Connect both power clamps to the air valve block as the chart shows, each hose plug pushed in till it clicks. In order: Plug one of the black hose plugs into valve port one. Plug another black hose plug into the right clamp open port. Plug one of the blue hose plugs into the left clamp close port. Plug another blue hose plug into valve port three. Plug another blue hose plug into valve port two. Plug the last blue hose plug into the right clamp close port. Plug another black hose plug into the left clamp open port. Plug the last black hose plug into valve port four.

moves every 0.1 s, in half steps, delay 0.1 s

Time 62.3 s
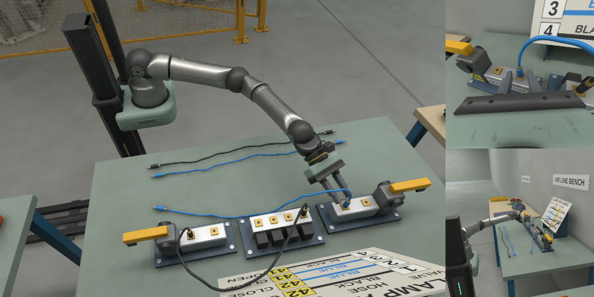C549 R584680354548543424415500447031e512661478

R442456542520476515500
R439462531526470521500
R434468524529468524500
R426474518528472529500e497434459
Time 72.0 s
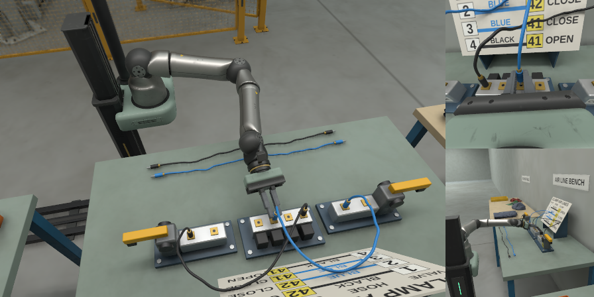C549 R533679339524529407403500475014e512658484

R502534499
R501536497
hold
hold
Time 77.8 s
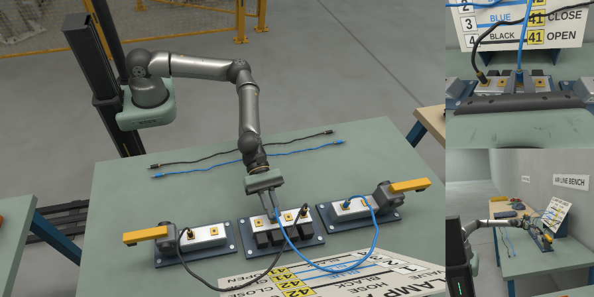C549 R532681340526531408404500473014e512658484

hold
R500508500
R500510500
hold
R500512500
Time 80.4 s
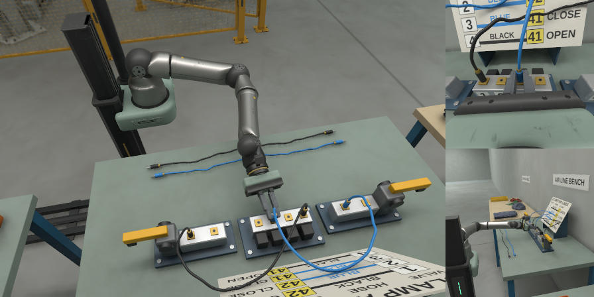C549 R532683340526527407404501474014e512664484

hold
R501534497
hold
hold
R501524497
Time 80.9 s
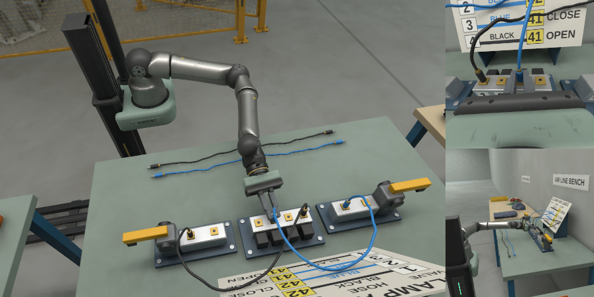C549 R532683340526526407404501474014e512665485

R501516497
R501510497
R501504497
R501502497
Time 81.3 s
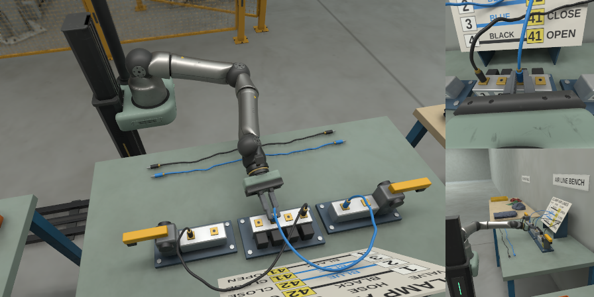C549 R532683340525528408404501474014e512662484

R501500497
hold
hold
R502500499500500500517
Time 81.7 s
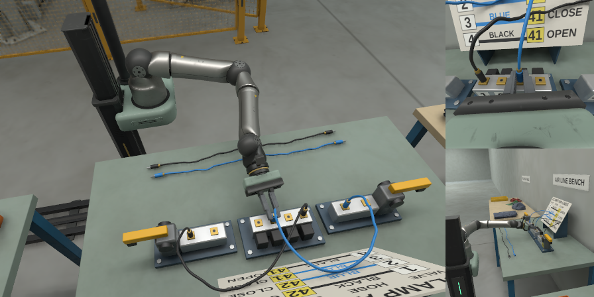C549 R532683340525530408404501474014e512660484

hold
hold
hold
R496496512
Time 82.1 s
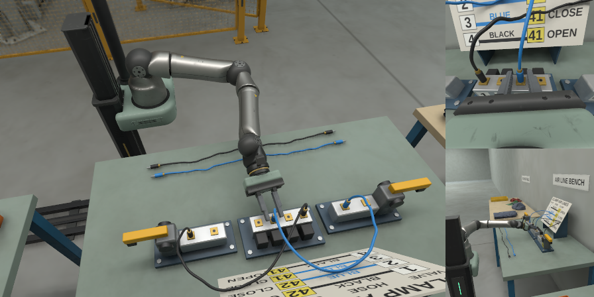C549 R533683340525530408404501474031e512660484

R492488532
R489476556505500496500
R492468577513500487500
R499466580520504479500
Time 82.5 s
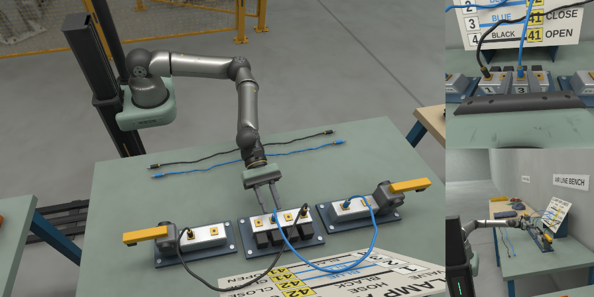C549 R531680347526531409404502473031e513657491

R508472569530506471500
R514480556536506469500e480350515
R519486551538508468500e468350500
R525488549540510468500e455346485
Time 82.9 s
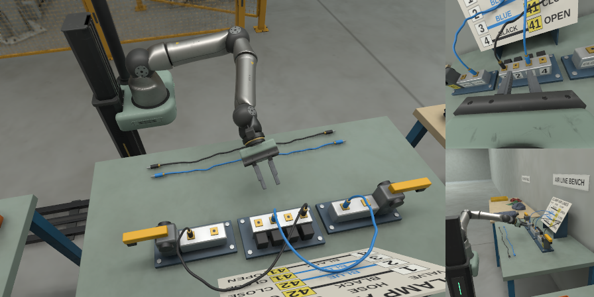C549 R532674362531544415406527480031e510631501

R528488547541512470500e439346470
R531492549541514472500e425350453
R533494550542516474500e412358432
R537490549539514477500e420392436
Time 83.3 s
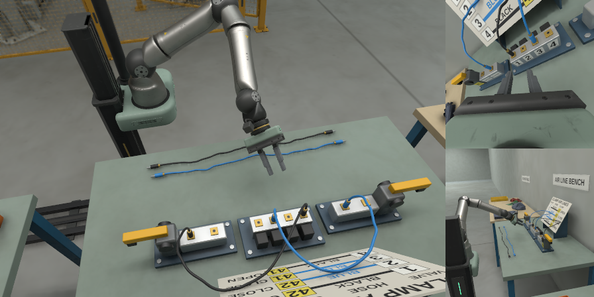C549 R538672373536560428415552501031e498598495

R537488541532512481500
R532496538528512484500
R537504541531514486500
R545504548537520484500
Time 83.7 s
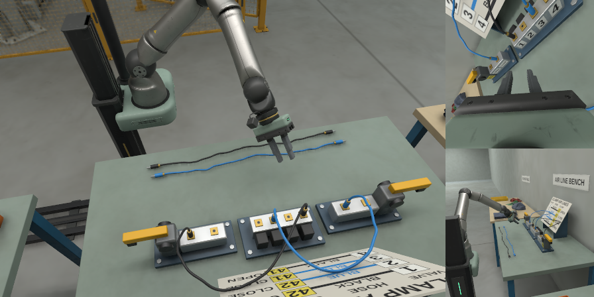C549 R547670383540570441425562523031e488584489

R552504555541522482500
R557506557543524484500
R559508556544524486500
R562512555542524486500
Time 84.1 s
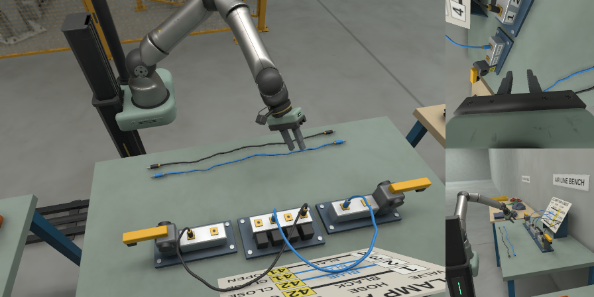C549 R558670395541581457439559553031e494591494

R564514553542526488500
R566516552544528492500
R566518552542528494500
R566522552542528494500
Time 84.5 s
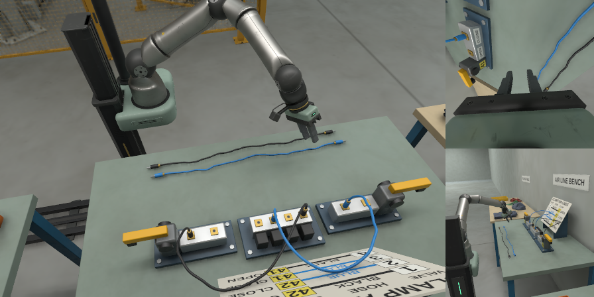C549 R572673407542588477457541580031e498598493

R569528551543526496500
R576536553542526499500
R578546552536524501500
R575552547525518500500
